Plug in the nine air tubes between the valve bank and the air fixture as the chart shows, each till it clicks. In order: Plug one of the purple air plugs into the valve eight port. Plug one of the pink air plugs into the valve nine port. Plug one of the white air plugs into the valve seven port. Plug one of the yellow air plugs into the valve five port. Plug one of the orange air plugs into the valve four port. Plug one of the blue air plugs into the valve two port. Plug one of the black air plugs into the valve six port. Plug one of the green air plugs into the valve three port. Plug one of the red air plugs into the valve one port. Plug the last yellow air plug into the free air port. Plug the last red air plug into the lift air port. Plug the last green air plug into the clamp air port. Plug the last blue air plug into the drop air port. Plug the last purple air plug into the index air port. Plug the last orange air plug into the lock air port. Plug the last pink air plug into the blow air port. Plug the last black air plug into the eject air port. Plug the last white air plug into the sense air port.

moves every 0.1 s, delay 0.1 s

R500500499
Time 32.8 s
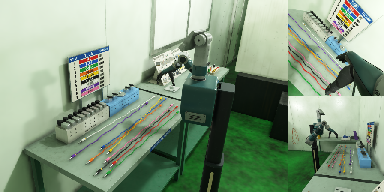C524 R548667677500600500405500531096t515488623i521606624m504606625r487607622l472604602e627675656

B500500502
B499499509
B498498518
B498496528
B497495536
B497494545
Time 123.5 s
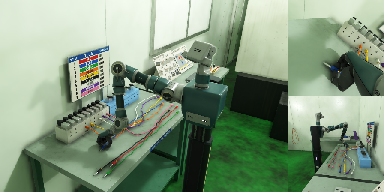C524 R450744585496600492407500538002t518534606i519558608m506544571r490541563l479539557e472624620

R499488500499505500500t500507497i501492496m500500499r500500499l500501499
R497484501499510500500e502485494
R494484502499517500500t501508496i502491495m500500499r500501498
R491485502499523500500
R488485502498526500500t501510495i502490494m500500498l501500499
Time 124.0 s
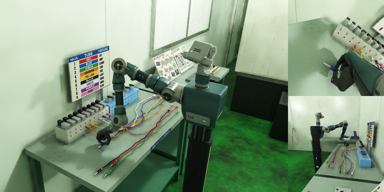C524 R448737585495600491414500551002t518534606i518558608m506544569r490541561l478540555e473618618

R488485503498528500500
R488485502498528499500t501512494i502488493
R488485502498528499500
R487486502499528500500t501513493i501487492m500501499r499500499l500500499
R487489503499528500500
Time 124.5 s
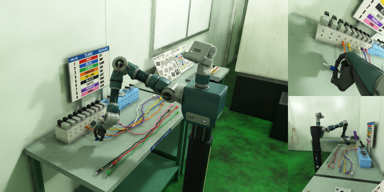C524 R441730587492599492448503586002t518534606i523557609m506544567r490542560l479540554e474618619

R486492503498528499500t502514492i498486491m500500499r500500498l500501499
R484493503498528500500
R482494504498528500500t502515491i499485490m500500499r500501499l500501499
R482495504498528500500
R483499504498527500500t503516491i502484489m500501498r500501499l500500499
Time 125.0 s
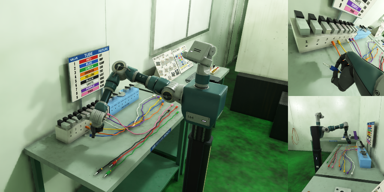C524 R432726589488599495497505600002t517534606i519558609m506544566r490542558l478541553e472627622

R485503505499527500500
R488510506499525500500t503517490i502483488
R491516507499522500500
R495516505499517500500
R497511503500511500500
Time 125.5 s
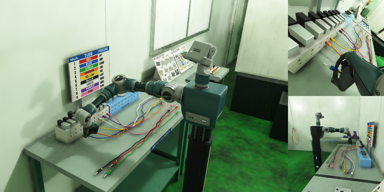C524 R424729591488599499543507590002t518534606i520558609m506545564r490543557l478541552e472652624

R499505502500505501500t504518490i503482488m500500499r499500499l500501499
R501502501500502501500
hold
hold
hold
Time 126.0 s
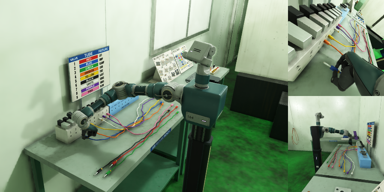C524 R423733592487599500552507585002t519534607i518557609m506545563r489543556l478542551e473659623

hold
hold
hold
R495499505501499501500
R487499509501497502500
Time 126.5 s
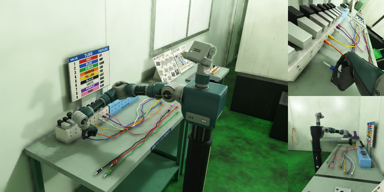C524 R423733592487599500552507585002t519534606i518557609m506545563r489543556l478542551e473659623

R482500512501496503500
R482501512502496503500
R486500510
R491499507
R494498505500500501500
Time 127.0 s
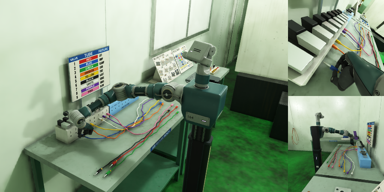C524 R414734597484599501547506588002t520534606i518557609m506545563r489543556l478542551e473661621

R496499504
R498499503
Rt501517490
hold
hold
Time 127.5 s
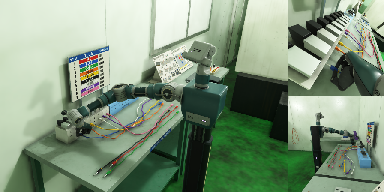C524 R411733599483599502546507588002t519534607i518557609m506545563r489543556l478542551e473661620

hold
R498499503
R494499506
R492499507
R490499508
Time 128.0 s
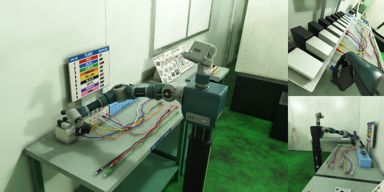C524 R410733600483599502547506588002t519534607i518557609m506545563r489543556l478542551e472662620

R490499507
R489499508
R490500508
R492500507
R494499505500500501500
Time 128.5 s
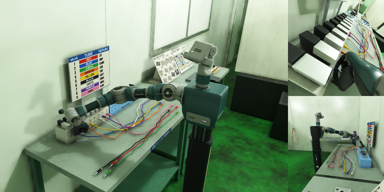C524 R406733602484599501547506588002t517534606i518558609m506545563r489543556l478542551e472664617

hold
R498499503
R501499501
R503499500
R504499500
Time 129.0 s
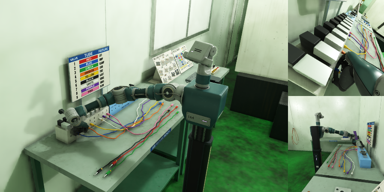C524 R406733602483599502547507588002t516534606i518557609m506545563r489543556l478542551e472664617

R504499500
R504499500
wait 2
Rt501510495i502491495
R502499501t499500500i500499500
Rt500499500i500501500
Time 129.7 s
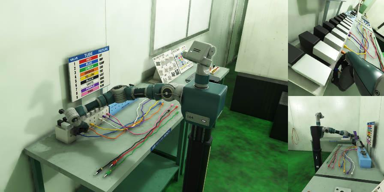C524 R406733602483599502547507588003t517534607i518557609m506545563r489543556l478542551e472663619

R503499500t500498500i499502500
R507494497t500497500i499502500
R512487494500498500500t500497500i500503500
R518479491500493500500t500494500i499508499m500499504r500500502l501498502
R524476486499486500500t500497500i499506499m500499506r500498506l500499502
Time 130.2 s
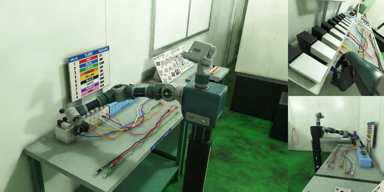C524 R408731601483599501546507589007t517530607i518560609m506545563r489543556l478542551e472660620

R529478476499480499500m500500506r500499505l500499504
R533485468499476498500m500500506r500500502l500499503
R533495461499475497500m500500505r500500502l501498504
R531501458498474497500m500499504l501499504
R530505456498474497500m500500502r500500502l501499503
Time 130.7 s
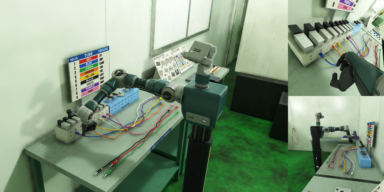C524 R422723587486599495513507599013t517527607i517566608m506544572r490541561l478540556e472640624

R529504457499474498500m500500501r500500502
R530505456499474498500r500500502l501500501
R529505455498475498500
R530505456498475498500r500499501
R529505456499474499500r500499501
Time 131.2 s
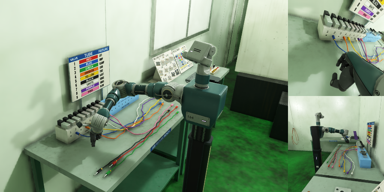C524 R437725563495599487467511594013t517527607i517566608m506544574r490541565l479539559e473659622

R529507457499474499500e500524482
R527509458498475498500e499518481
R524512464498478498500e500516483
R520515470499481499500e502517486
R515513479499486499500
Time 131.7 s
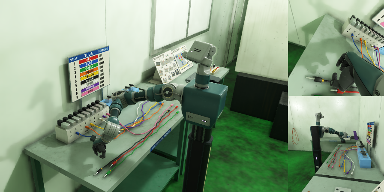C524 R451729540504599484429514569013t517527607i517566608m506544574r490540566l479539559e473672613

R510509486499491499500
R506505493499495500500
hold
hold
hold
